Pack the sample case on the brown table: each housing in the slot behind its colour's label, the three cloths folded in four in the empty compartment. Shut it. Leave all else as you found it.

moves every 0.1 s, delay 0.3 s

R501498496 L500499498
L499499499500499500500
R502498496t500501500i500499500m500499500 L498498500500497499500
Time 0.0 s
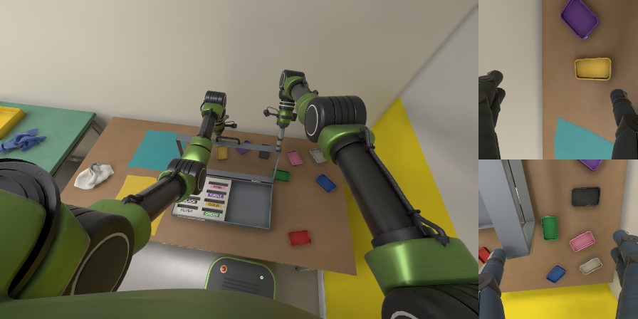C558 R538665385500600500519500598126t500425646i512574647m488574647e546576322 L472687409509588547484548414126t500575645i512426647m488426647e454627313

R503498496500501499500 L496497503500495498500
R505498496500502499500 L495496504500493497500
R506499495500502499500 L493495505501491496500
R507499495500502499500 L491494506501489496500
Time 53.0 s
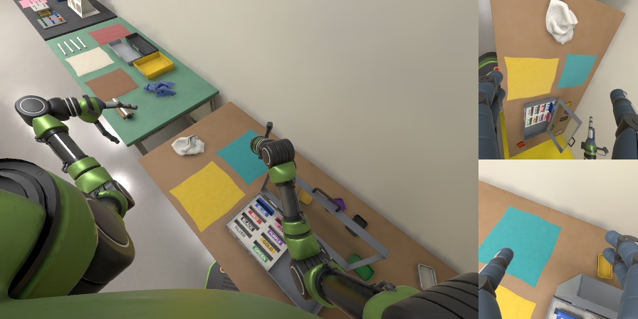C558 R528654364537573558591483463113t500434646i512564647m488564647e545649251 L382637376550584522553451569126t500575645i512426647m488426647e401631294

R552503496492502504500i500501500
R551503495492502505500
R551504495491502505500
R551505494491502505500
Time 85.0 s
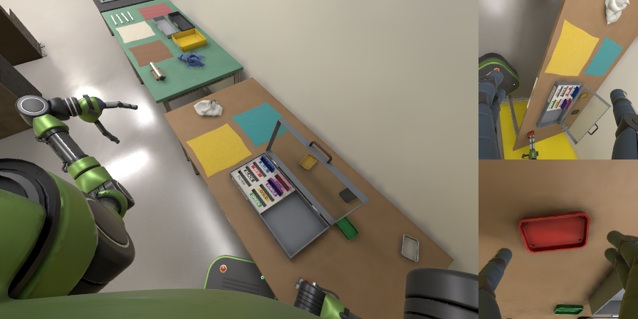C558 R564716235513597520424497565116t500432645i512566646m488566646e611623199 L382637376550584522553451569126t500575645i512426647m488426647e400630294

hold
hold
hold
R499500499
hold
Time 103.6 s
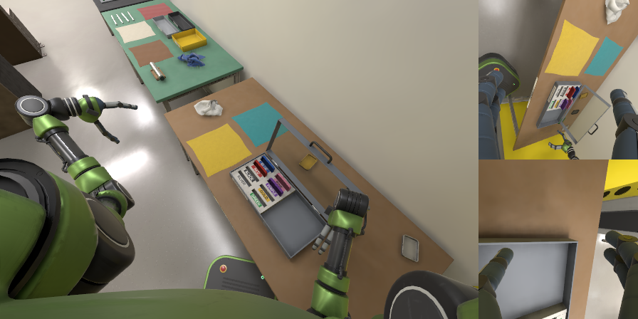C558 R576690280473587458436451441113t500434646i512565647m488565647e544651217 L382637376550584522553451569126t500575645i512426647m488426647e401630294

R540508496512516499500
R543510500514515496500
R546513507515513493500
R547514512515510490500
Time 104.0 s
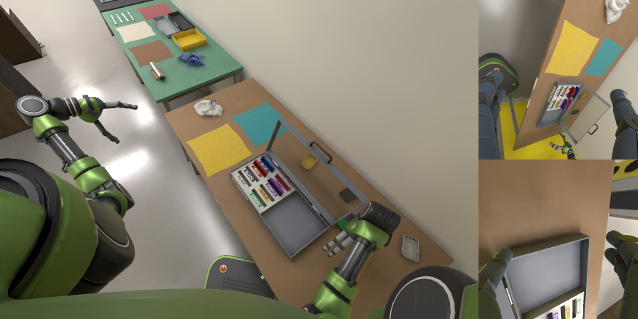C558 R587692279463589474426455449115t500433646i512566647m488566646e541650218 L382637376550584522553451569126t500575645i512426647m488426647e401630294

R548516518515508488500
R547516523515506486500
R547516527515505485500
R546515531515504484500
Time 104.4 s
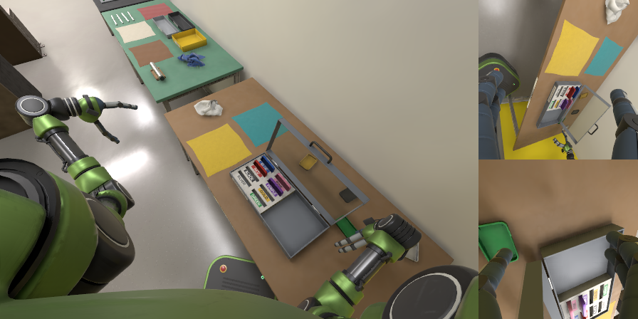C558 R605697283470595499415472455115t500433646i512566647m488566646e541651222 L382637376550584522553451569126t500575645i512426647m488426647e401630294

R545514534515503484500
R544514536515503485500
R541513539514503487500
R538513541514503489500
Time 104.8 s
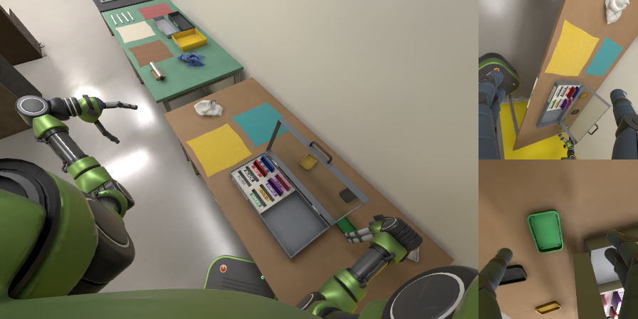C558 R620702293485598515410493457115t500433646i512566647m488566646e543651225 L382637376550584522553451569126t500575645i512426647m488426647e401630294

R534512543513503493500
R529511544513502497500
R523510544511502503500
R516510543510501508500
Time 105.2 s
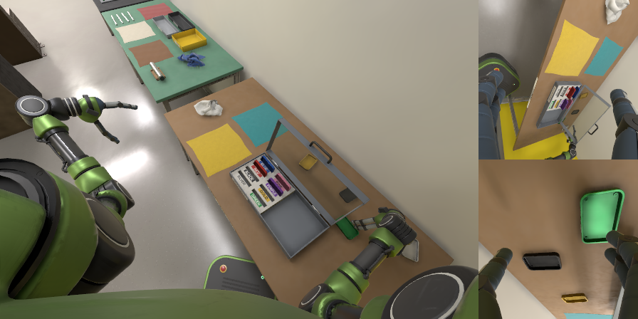C558 R635707307500595532409513461115t500433646i512566647m488566646e549652229 L382637376550584522553451569126t500575645i512426647m488426647e401630294

R509508539508500512500
R502508533506499513500
R496508528504498512500
R492509524502497511500
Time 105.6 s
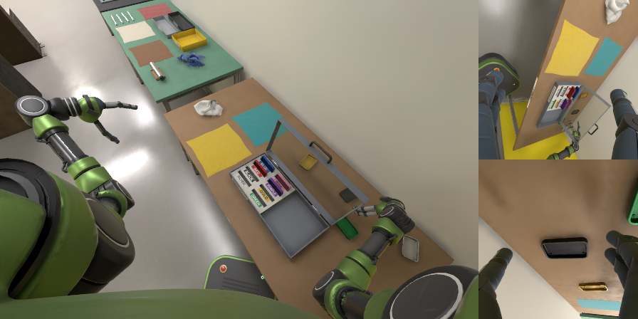C558 R642710323497590544407514465115t500433646i512566647m488566646e559651238 L382637376550584522553451569126t500575645i512426647m488426647e400630294

R489509520501496510500
R488509517501496509500
R489508513501497507500
R491506510501498505500
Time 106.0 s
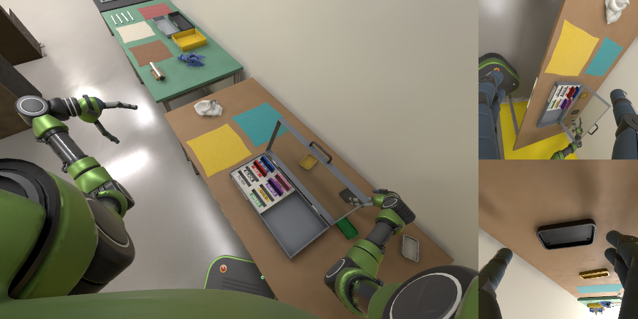C558 R640714333482586547407502463115t500433646i512566647m488566646e568649245 L382637376550584522553451569126t500575645i512426647m488426647e400630294

R494504505
hold
hold
hold
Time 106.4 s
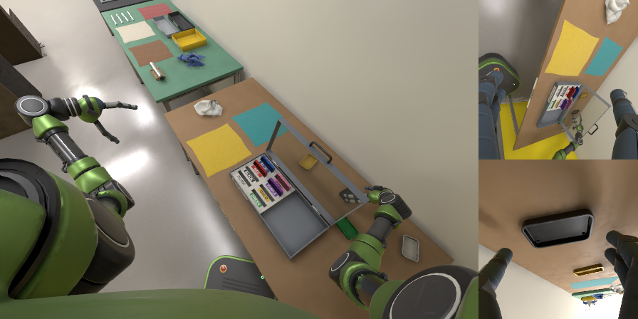C558 R636716338474584547409494459115t500433646i512566647m488566646e572648249 L382637376550584522553451569126t500575645i512426647m488426647e400630294

R500504500
R500508500
R500513501
R499515500500501500500
R499514500
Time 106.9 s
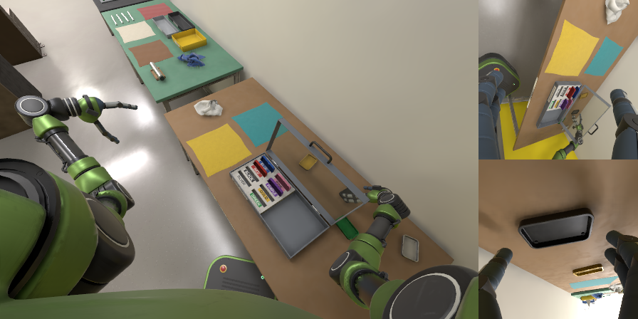C558 R636717339473584547409494459116t500433646i512566647m488566646e572647249 L382637376550584522553451569126t500575645i512426647m488426647e400630294

R499513499
R500508499
hold
hold
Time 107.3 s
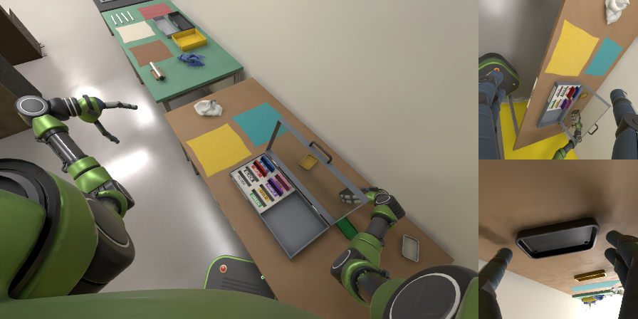C558 R635723339474584548409494460115t500433646i512566647m488566646e573647250 L382637376550584522553451569126t500575645i512426647m488426647e400630294

hold
Rt500508500i500492500m500491500
Rt500512500i500489500m500488500
Rt500511500i500489500m500488500
Rt500501500i500500499m500499500
Rt500503501i500497501m500498501
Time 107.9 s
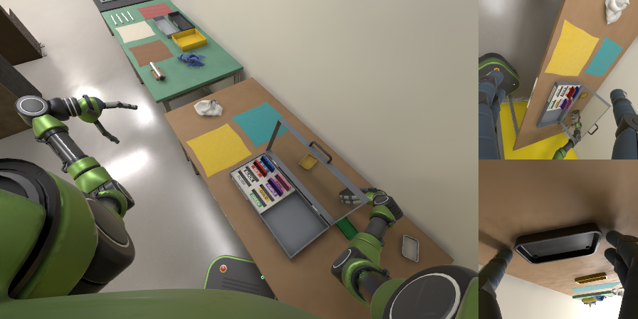C558 R635724339474584548409494460112t500434646i512564647m488564647e574647251 L382637376550584522553451569126t500575645i512426647m488426647e400630294

Rt500507501i500494501m500495501
Rt500512501i500491501m500491501
Rm500493500
Ri500490501m500495500
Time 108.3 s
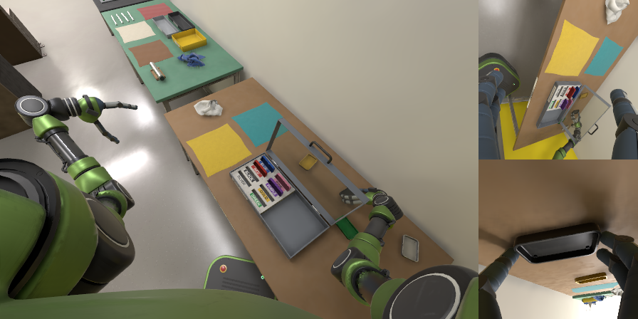C558 R635724339474584548409494460096t500442646i512557647m488555647e574647251 L382637376550584522553451569126t500575645i512426647m488426647e400630294

Rt500510500i500489500
Rm500495500
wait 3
R501495498
R502489497
R504481495500499499500
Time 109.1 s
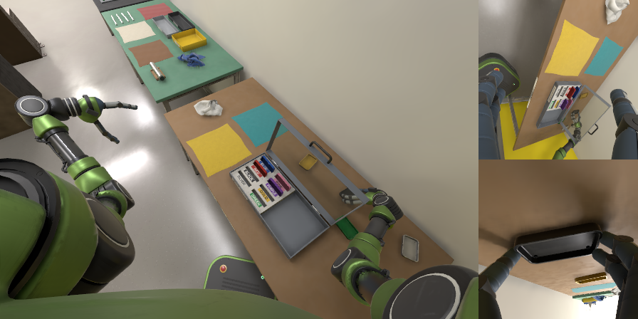C558 R635724339474584548409494460091t500445645i512556646m488550647e574647251 L382637376550584522553451569126t500575645i512426647m488426647e400630294

R504477491499499498500
R506473487498498496500
R508470482498498494500
R508467478497497491500
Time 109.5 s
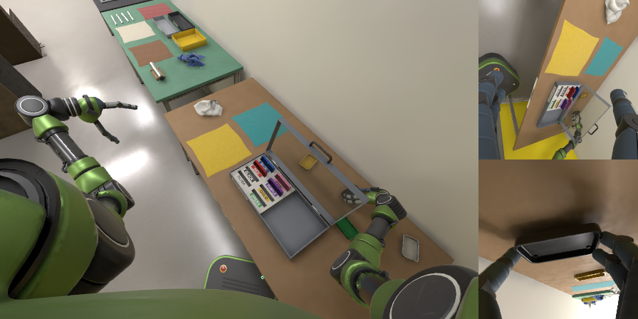C558 R636719338474584547409495459091t500445645i512556646m488550647e572647249 L382637376550584522553451569126t500575645i512426647m488426647e400630294

R508465473496497489500
R507461470494497487500
R505458468493498486500
R502456467492498485500
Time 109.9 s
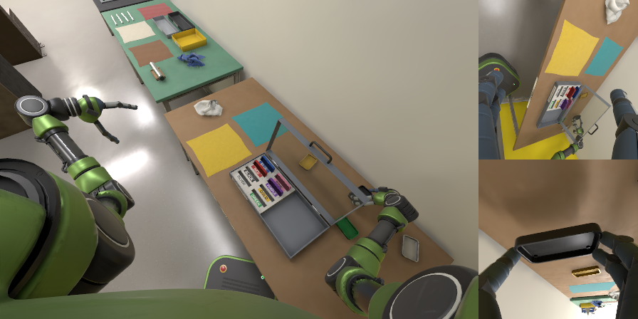C558 R639709332480588544410501457091t500445645i512556646m488550647e569649246 L382637376550584522553451569126t500575645i512426647m488426647e400630294

R499456467491499483500
R497456468491500482500
R494456470490500481500
R490457472490500481500
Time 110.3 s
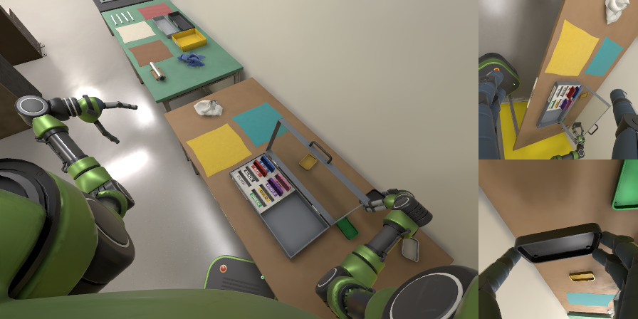C558 R641695321496593536412513454091t500445645i512557646m488550647e562651239 L382637376550584522553451569126t500575645i512426647m488426647e400630294

R488457475490500481500
R484458477489500482500
R482458480489499482500
R479460482489499482500
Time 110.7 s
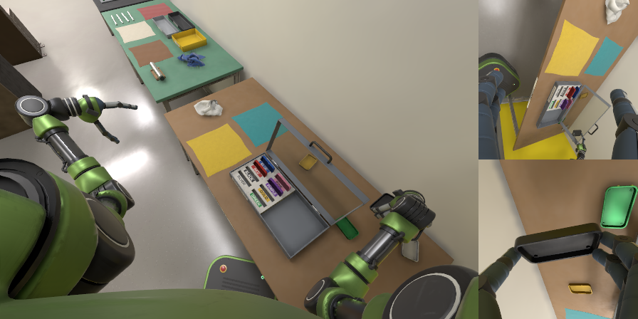C558 R638677309521595523418530451091t500445645i512557646m488550647e551652231 L382637376550584522553451569126t500575645i512426647m488426647e401630294

R477460484489499482500
R474461486488498483500
R471461488488498483500
R467462490488497482500
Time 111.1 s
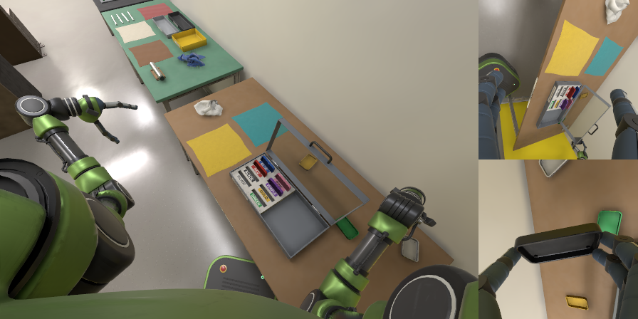C558 R632664303539591512425539446091t500445645i512557646m488550647e547652226 L382637376550584522553451569126t500575645i512426647m488426647e401630294

R463464493488496482500
R457466497489495483500
R452470502490494483500
R447479509492492485500
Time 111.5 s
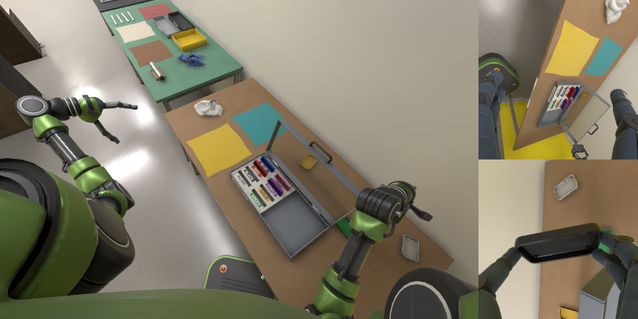C558 R622650299559581501437546438091t500445645i512557646m488550647e545651218 L382637376550584522553451569126t500575645i512426647m488426647e401630294

R445489515494490487500
R444498521495488490500
R445506524495487492500
R446513526495487494500
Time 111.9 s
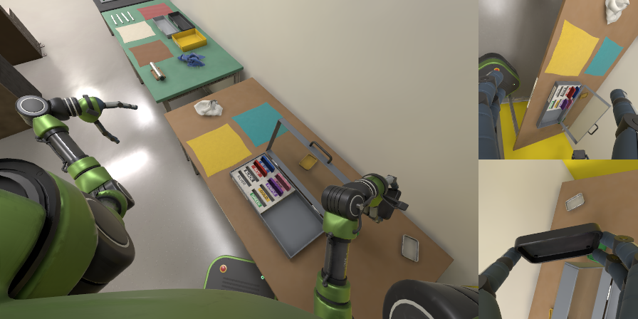C558 R605640301574567498453550428091t500445645i512557646m488550647e549650212 L382637376550584522553451569126t500575645i512426647m488426647e401630294

R448518527496488496500
R449521527496488497500
R450524527495489498500
R451525528495489498500
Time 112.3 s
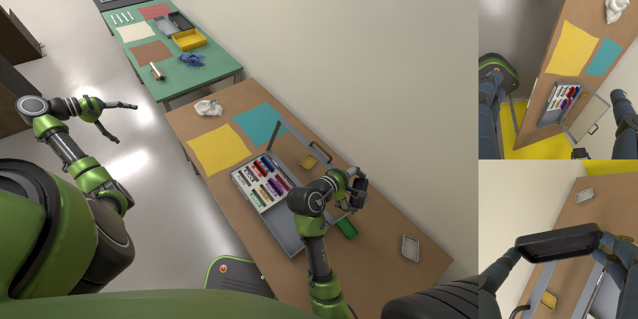C558 R583642311581558507471550418091t500445645i512557646m488550647e556650215 L382637376550584522553451569126t500575645i512426647m488426647e401630294

R452527528494489498500
R453527527494489498500
R453528527494489498500
R454528528494489497500
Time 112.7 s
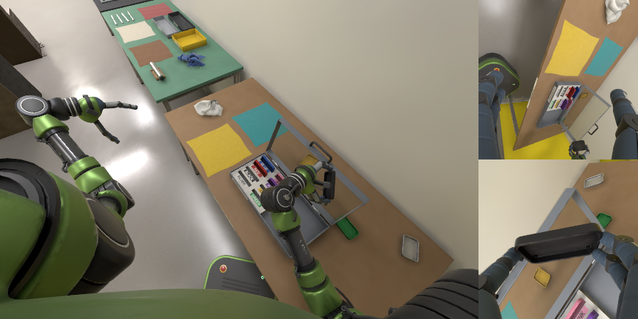C558 R567650320582556514483546413091t500445645i512557646m488550647e556651221 L382637376550584522553451569126t500575645i512426647m488426647e401630294

R455529529494488497500
R456530529494488497500
R457531529493488497500
R459532530493487497500
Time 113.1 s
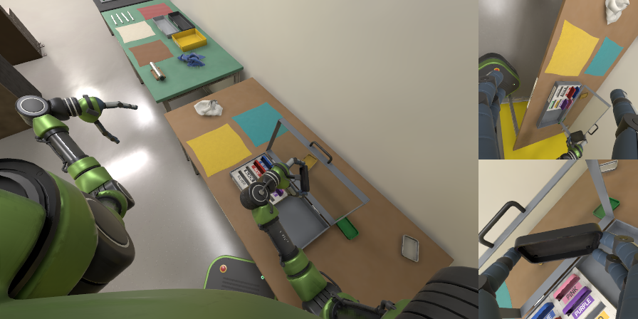C558 R550660330582554520497539408091t500445645i512557646m488550647e552652230 L382637376550584522553451569126t500575645i512426647m488426647e401630294

R461532531493487497500
R463532531493486497500
R464533530492486497500
R466533528492486497500
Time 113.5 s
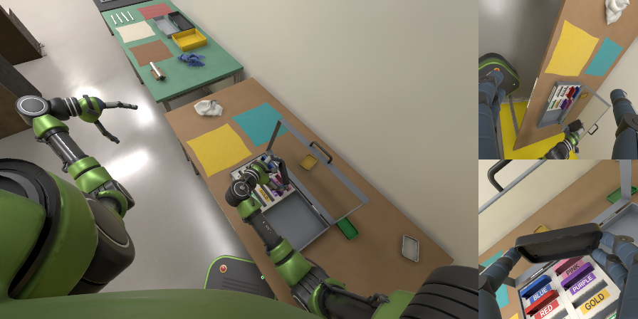C558 R535671341581552528513531406091t500445645i512557646m488550647e545651239 L382637376550584522553451569126t500575645i512426647m488426647e401630294

R469533527492486498500
R472531524493487498500
R474530522493488498500
R477528519494488499500
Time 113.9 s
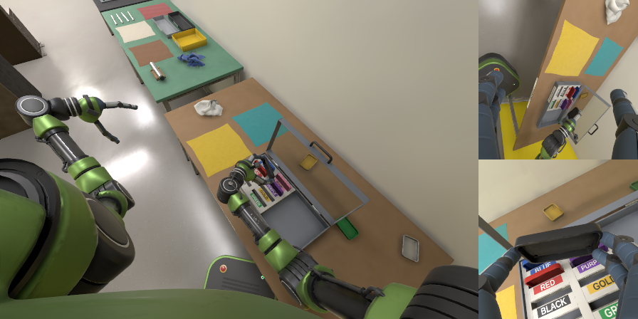C558 R522683352578551536529521407091t500445645i512557646m488550647e538649247 L382637376550584522553451569126t500575645i512426647m488426647e401631294

R480527516494489500500
R485525511495492500500
R490523507496494500500
R495520504
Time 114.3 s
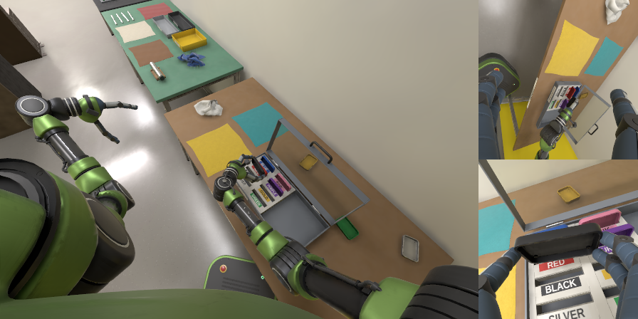C558 R512694361574553543543512411091t500445645i512557646m488550647e532647255 L382637376550584522553451569126t500575645i512426647m488426647e401631294

R498516501
R500509500
R500504499
hold
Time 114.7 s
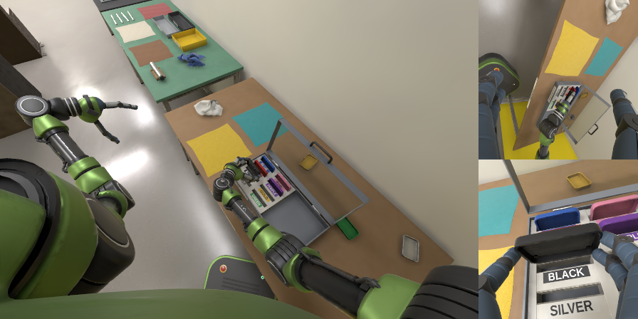C558 R508703364571554545549508413091t500445645i512557646m488550647e528644259 L382637376550584522553451569126t500575645i512426647m488426647e401631294

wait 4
R501498499
hold
hold
hold
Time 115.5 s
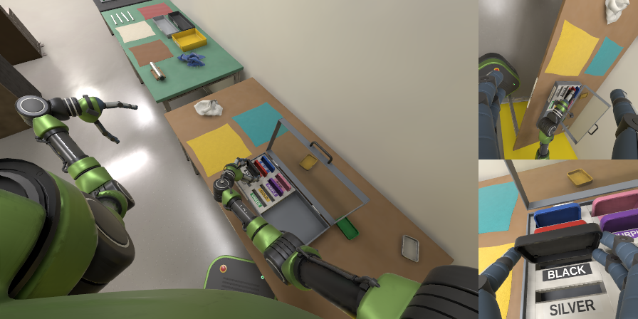C558 R508705364571554545549508413091t500445645i512557646m488550647e528644260 L382637376550584522553451569126t500575645i512426647m488426647e401631294

hold
R501501498
R501503498500499501500
R501505498499499502500
R501505498
R501505498
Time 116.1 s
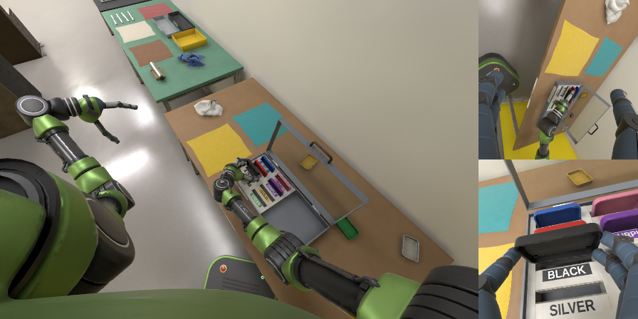C558 R508705364571555545549508413091t500445645i512557646m488550647e528644260 L382637376550584522553451569126t500575645i512426647m488426647e401631294

R501505499500500501500
R501505499
R501505499
R501506499
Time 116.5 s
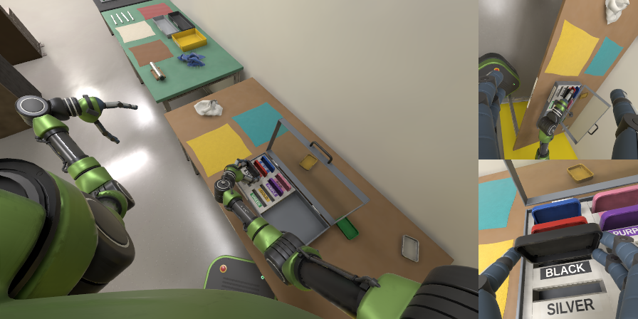C558 R508707363569556545550508414091t500445645i512557646m488550647e528644260 L382637376550584522553451569126t500575645i512426647m488426647e401631294

R501506499
R500505499
R501505499
R500505499
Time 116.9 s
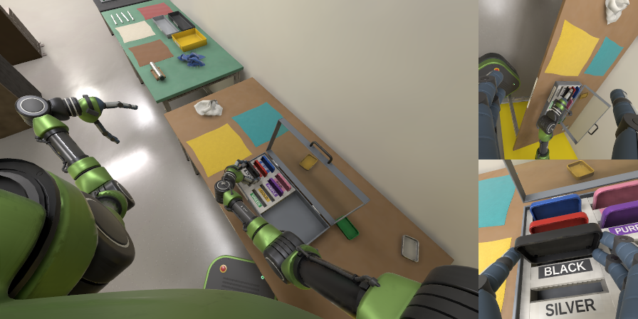C558 R508709364569556545550508414091t500445645i512557646m488550647e528644261 L382637376550584522553451569126t500575645i512426647m488426647e401631294

R501505498
hold
hold
hold
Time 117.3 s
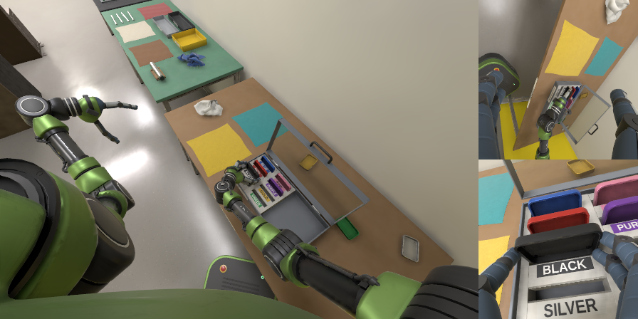C558 R508712364569556545550508414091t500445645i512557646m488550647e526643262 L382637376550584522553451569126t500575645i512426647m488426647e401631294

Rt500507501i500492501m500496500
Rt500502500i500497500m500499500
Rt500499500i500501500m500501500
Rt500498500i500502500m500502500
Rt500497500i500503500m500504500
Rt500496500i500504500m500505500
Rt500494500i500505500m500510500
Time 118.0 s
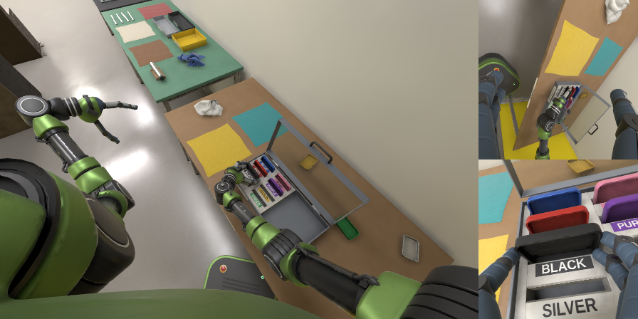C558 R508712363569557545550508414093t500444645i512558646m488551647e526643262 L382637376550584522553451569126t500575645i512426647m488426647e401631294

Ri500503500
Ri500501500m500506499
hold
hold
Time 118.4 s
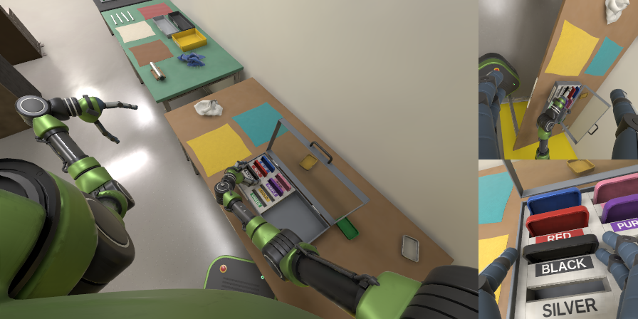C558 R508712363569556545550508414102t500440645i512562646m488556647e526643262 L382637376550584522553451569126t500575645i512426647m488426647e401631294

hold
R498496497i500499500
R495492496
R492487494
R492483492501501500500
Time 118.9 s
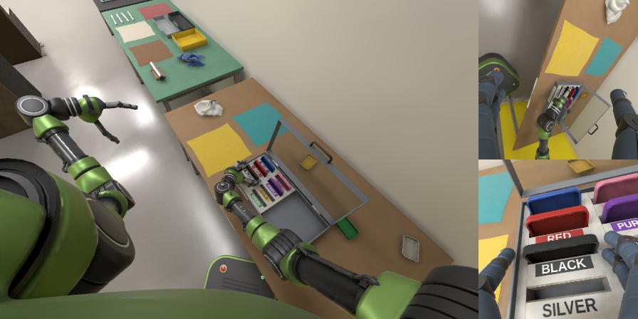C558 R508712363569556545550508414109t500437645i512563646m488562647e526643262 L382637376550584522553451569126t500575645i512426647m488426647e401631294

R495481489501503499500
R501480486502505498500
R510481485503508497500
R518484484505510496500
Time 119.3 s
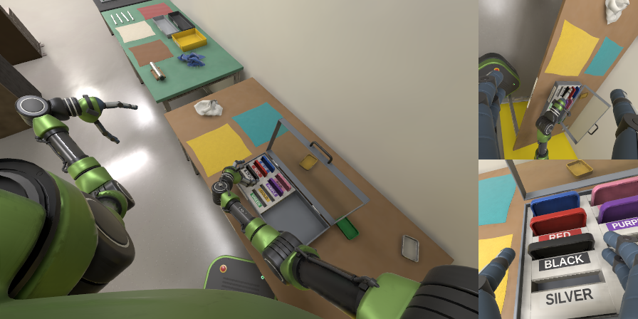C558 R505708362569556545549509413108t500437645i512562646m488562646e527643260 L382637376550584522553451569126t500575645i512426647m488426647e401631294

R523485484506512496500
R526485482506513495500
R527483480507514495500
R528482479508515495500
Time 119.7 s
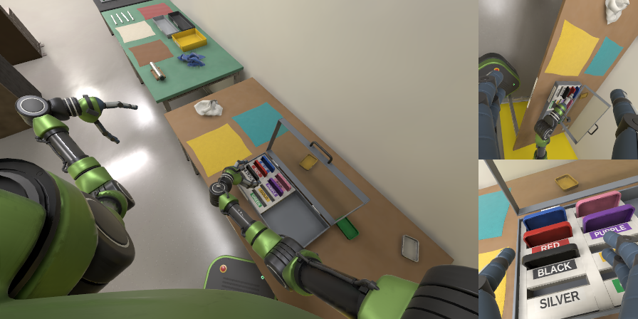C558 R509701357575552540541511409108t500437645i512562646m488562646e528645257 L382637376550584522553451569126t500575645i512426647m488426647e401631294

R530481477508516495500
R531480476509516495500
R532479475510517495500
R532479474510517495500
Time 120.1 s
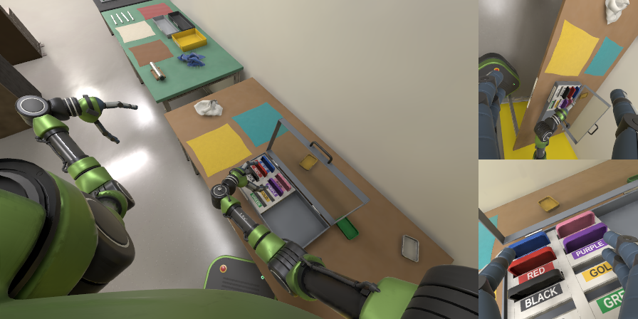C558 R519696350584545531526517405108t500437645i512562646m488562646e531646254 L382637376550584522553451569126t500575645i512426647m488426647e401631294

R533478473511517495500
R534478473511518495500
R535478473511518495500
R535478473511518495500i500501500
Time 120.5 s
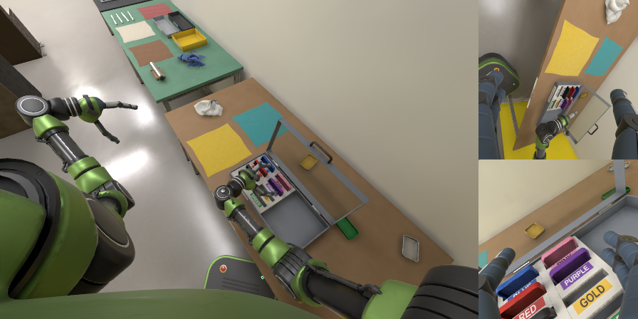C558 R532687340592536516505529404108t500437645i512562646m488562646e535648250 L382637376550584522553451569126t500575645i512426647m488426647e401631294

R535478472511518495500
R536478472512518495500
R537479471512518495500
R537480471511518496500t500499500m500501500
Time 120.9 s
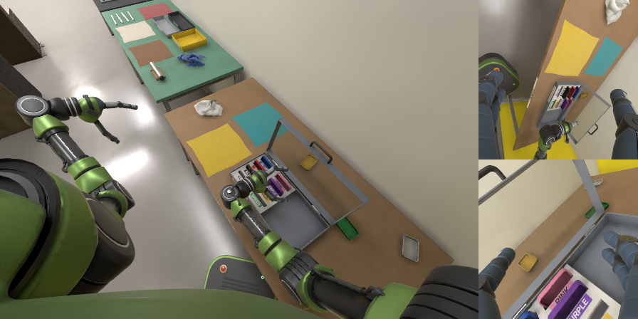C558 R542680331595531502489541409108t500437645i512562646m488562646e538649248 L382637376550584522553451569126t500575645i512426647m488426647e401630294

R538481471511518497500
R538481471511518497500
R539482470511518498500
R540482470511518499500
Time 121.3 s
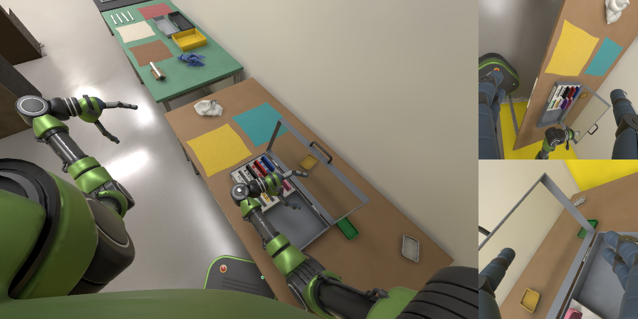C558 R555673321595527485472554420109t500436645i512563646m488563646e542650244 L382637376550584522553451569126t500575645i512426647m488426647e401630294

R540484470511518501500
R541485470511518502500
R541486470512518504500
R541487471512517505500t500499500i500501500m500501500
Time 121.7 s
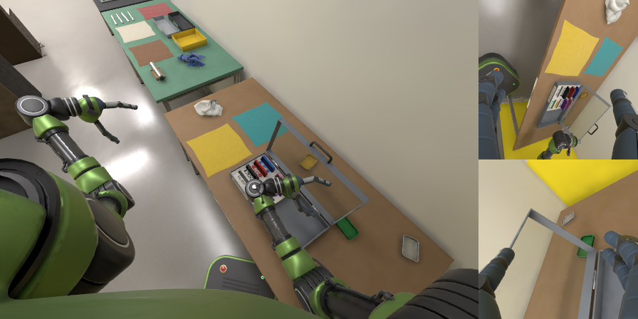C558 R571666309589530466455565439110t500436645i512563646m488563647e548651239 L382637376550584522553451569126t500575645i512426647m488426647e401630294

R541489471512516506500
R541491472512516506500
R540493472512516507500
R539495473512515508500i500501500
